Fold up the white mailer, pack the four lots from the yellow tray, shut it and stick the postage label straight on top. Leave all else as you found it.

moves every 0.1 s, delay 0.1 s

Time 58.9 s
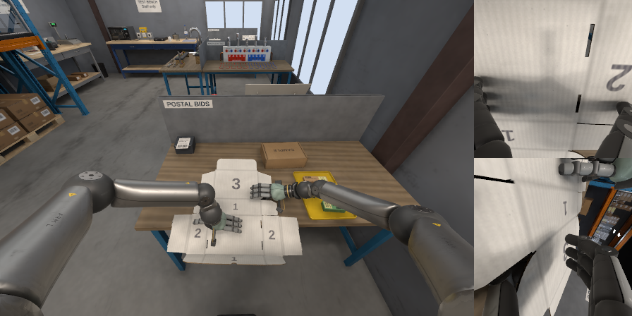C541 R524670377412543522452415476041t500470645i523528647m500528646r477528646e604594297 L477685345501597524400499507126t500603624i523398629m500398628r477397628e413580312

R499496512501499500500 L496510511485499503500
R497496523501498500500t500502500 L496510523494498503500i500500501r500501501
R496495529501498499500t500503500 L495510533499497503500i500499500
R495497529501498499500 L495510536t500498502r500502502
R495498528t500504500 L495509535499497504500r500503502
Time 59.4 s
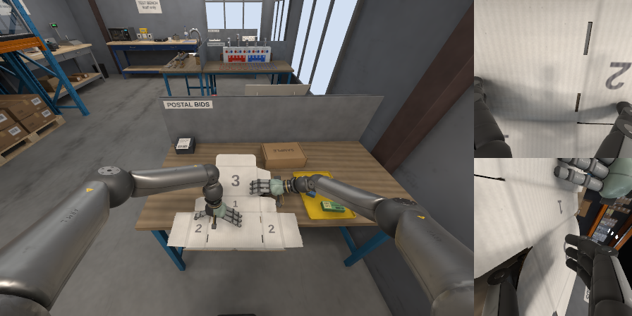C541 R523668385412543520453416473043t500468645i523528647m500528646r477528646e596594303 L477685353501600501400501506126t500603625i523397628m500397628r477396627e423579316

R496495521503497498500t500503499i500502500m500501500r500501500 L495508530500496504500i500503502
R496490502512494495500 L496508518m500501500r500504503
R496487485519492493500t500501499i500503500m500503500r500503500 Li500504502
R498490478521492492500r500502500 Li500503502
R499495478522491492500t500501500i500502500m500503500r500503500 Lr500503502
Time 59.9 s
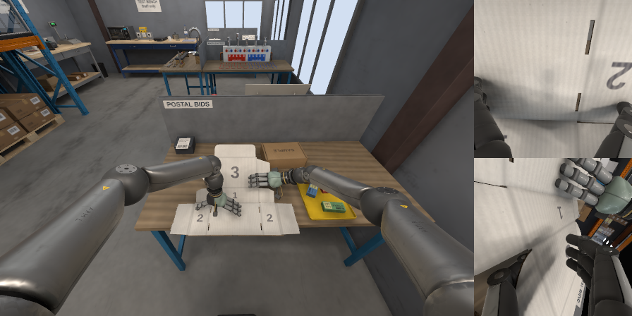C541 R522665390413545520451425456044t500468645i523530647m500529646r477529646e592590306 L477685364501600500400501505126t500603624i523397628m500397628r477397628e431579316

R499499478522490492500t500501500 Lr500503502
R498502479521491491500t500499500i500502500m500502500r500502500 Lm500499499
R498504478522491491500e518490492 Lt500497503
R498505480519492493500
R498504486511495496500
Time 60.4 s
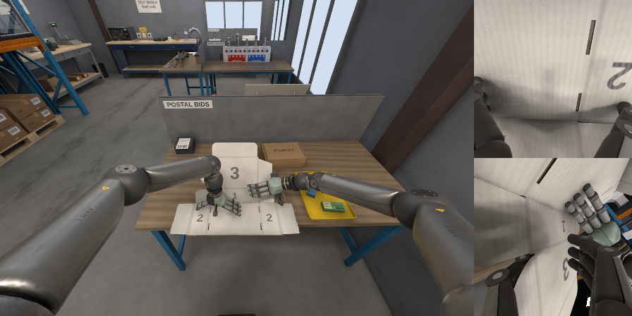C541 R522664381417549525452458423050t500465645i523532647m500532646r477532646e605585301 L476685364502600500400502505126t500603624i523398629m500397628r477398628e431579316

R498502493503498498500 Lt500496503
Rt500503500 L495509501
hold
R499502495502499499500t500501500i500503500m500503500r500503500 Lt500496503
R502506488508495494500
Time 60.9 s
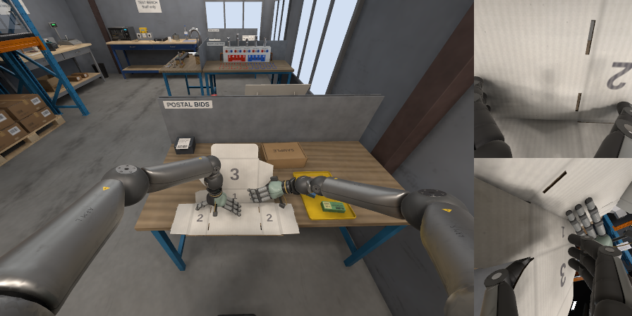C541 R522665378417550526454468417051t500464645i523533647m500533646r477532646e607584300 L476686364502600500400502505126t500603624i523398629m500397628r477398628e431579316

R505509482514491490500t500500499i500503500m500503500r500503500
R505510481516490489500t500499500i500504500m500503500r500504500
R504508483515491490500t500499500i500503500r500503500 Lt500496503m500501500
R503506486513494490500t500498500i500504500m500504500r500504500
R501505488510499491500
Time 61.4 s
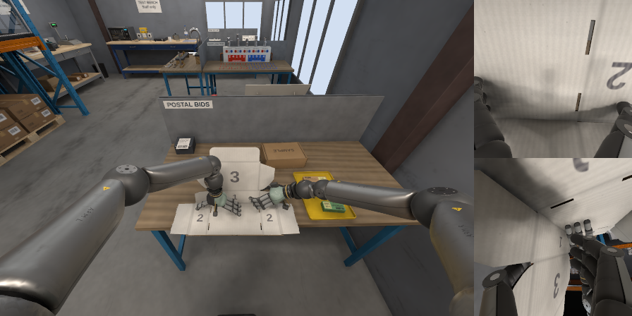C541 R524667373421556527464495407058t500460645i523537647m500536646r477537646e611580299 L477686364501600500400501505126t500603625i523398628m500397628r477398628e431579316

R497503490506507491500t500498500i500503500m500503500r500503500
R494501490504513490500m500503500r500503500
R492500491504517489500t500499500i500502500
R491499492506517490500
R492500495512511494500e499508498 Li500501501
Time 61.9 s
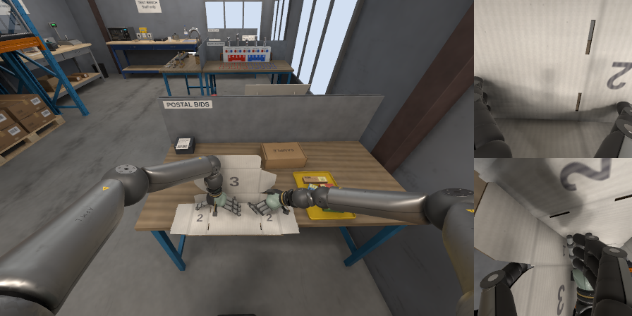C541 R523669369437564544452513413067t500456645i523540647m500540646r477541646e614579296 L476685364502600500400502505126t500603624i523398629m500398629r477398628e431579316

R493502497518505497500
R494507497520502498500t500503500 Lt500496504
R495509497518500498500t500504500
R496512495511500498500t500505500
R497513494t500506500 L496506500500498504500t500498502r500501501
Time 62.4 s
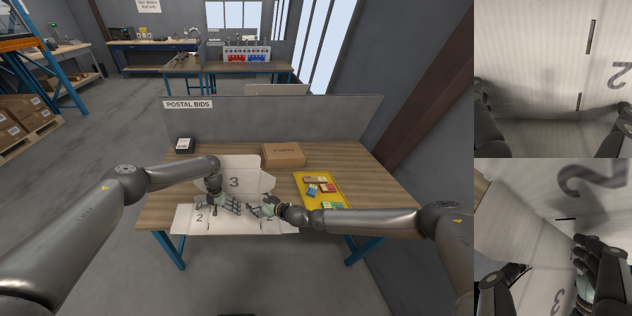C541 R522671370446551567444538426070t500453645i523541647m500541646r477541646e613587294 L476685365502600501400502504126t500603625i523397628m500398629r477398629e431579316

R497511494t500507500 L495498499500500504500t500496503i500502502m500502502r500502502
Rt500505500i500499500m500499500r500499500 L495491499501502503500t500492506i500504504m500504504r500504504
Rt500508500i500498500m500496500r500496500 L495489497501504501500t500486510i500508506m500508506r500508506
Rt500512500i500496500m500494500r500494500 L496489495501505500500t500481512i500511507m500511507r500511507
Rt500511500m500495500r500495500 L495490493502506499500t500503498i500497497m500497497r500497497
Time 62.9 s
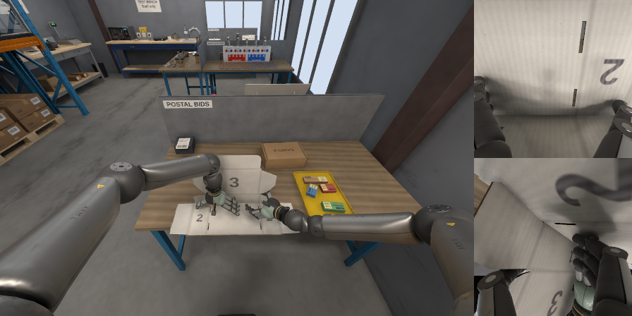C541 R522673369446548569444540427069t500453644i523539646m500540646r477540646e612589292 L475682364500600502400500508126t500596630i523401631m500401632r477401632e428577316

Rt500508500i500499501m500498500r500498500 L494491492502507498500t500504498i500498498m500497497r500497497
Rt500503500i500501501m500501500r500501500 L492491491501507498500t500505498i500500499m500499499r500500499
Rt500500501i500503501m500503500r500503500 L492491491501507498500t500499502m500504502e483491498
Rt500499501 L492492492502507498500t500497503i500505502m500505503r500505503e482491497
Rt500499500 L492493492502507498500t500496504i500505503m500504503r500505503
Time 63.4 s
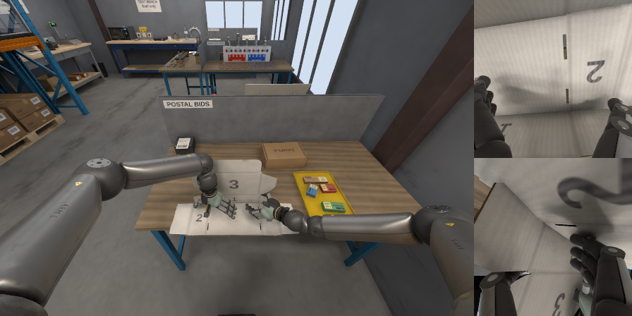C541 R522673369446549569444540427062t500457644i523535646m500537646r477537646e612589292 L472678360504600505402503521126t500594632i523405633m500405633r477405633e418573315

Ri500504501m500502500r500502500 L491493492501507498500t500495503i500505503m500504502r500505503
Rt500499500 L491493494501508498500t500494505i500505504m500506504r500504503
Ri500505501 L491494496501508498500t500494504i500505504m500508506r500505504
L491495497502508498500t500495504i500505504m500506504r500505504
L491496499502508498500t500495503i500505504m500506504r500506504
